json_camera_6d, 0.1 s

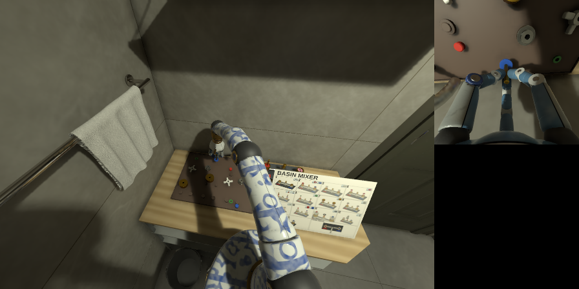R -4 71 981, -3 64 77, -74 -54 41, 4, tips 0 -11 146, 9 5 146, -8 5 146. Base. Camera 834, 0 -71 -71
{"arm": {"position": [-0.004, 0.071, 0.981], "rotation": [-0.677, 0.551, -0.489, -0.736, -0.537, 0.414], "gripper": 0.004, "thumb": [0.000, -0.011, 0.146], "index": [0.009, 0.005, 0.146], "middle": [-0.008, 0.005, 0.146]}, "base": [0.000, 0.000, 0.000]}

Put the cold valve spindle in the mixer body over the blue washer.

{"arm": {"position": [0.033, 0.067, 0.939], "rotation": [-0.677, 0.549, -0.491, -0.735, -0.535, 0.416], "gripper": 0.000, "thumb": [0.000, -0.002, 0.141], "index": [-0.002, -0.002, 0.139], "middle": [0.002, -0.002, 0.139]}, "base": [0.000, 0.000, 0.000]}
